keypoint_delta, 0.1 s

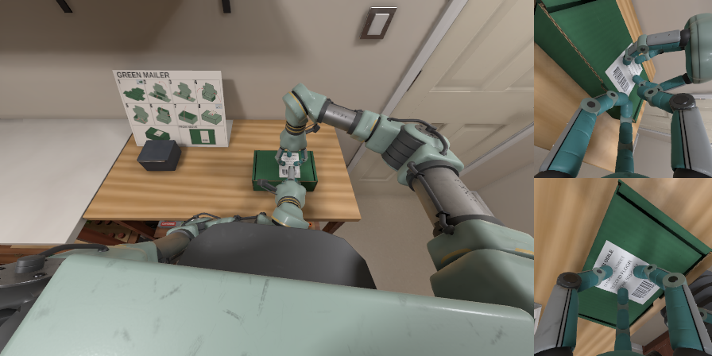R 85 519 423, 0 100 1, -2 1 -100, 36, tips 0 -26 147, 22 13 147, -23 13 147. L 82 504 322, 17 52 84, -2 -85 53, 13, tips 0 32 146, 6 3 144, -5 3 144. Base. Head 6 56. Camera 1459, 0 83 55, 100 0 0

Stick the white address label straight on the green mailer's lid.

R501497502499501501500499489t500492502i500500500m500500500 L488505493502459518501507501t500496500i521485503m479485503 B500500500
